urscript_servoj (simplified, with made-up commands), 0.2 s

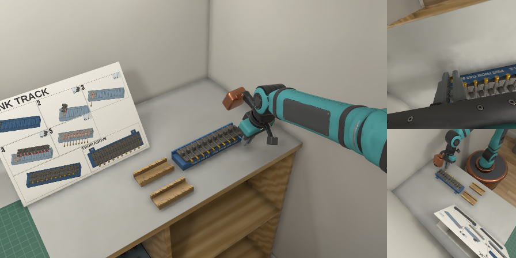R joints -3 -2 115 7 48 -18, 680 50 36, 33 10 -94, -29 96 0, 7. Camera -109 496 824, 73 -24 -64, -32 -95 0
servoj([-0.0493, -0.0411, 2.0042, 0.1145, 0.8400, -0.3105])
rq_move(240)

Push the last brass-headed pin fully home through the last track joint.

servoj([-0.0584, -0.0068, 1.9668, 0.1110, 0.8400, -0.3002])
rq_move(254)
